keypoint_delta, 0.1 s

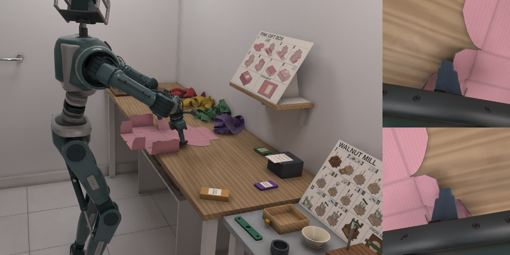R -3 733 1839, 26 96 10, 35 0 -94, 0. L -141 733 2164, 25 96 11, 44 -1 -90, 0. Base. Camera 1586, 2 34 94, 100 -6 0

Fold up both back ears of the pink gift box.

R494491512501500501501500501 L505491488500500499499500498 B500500500
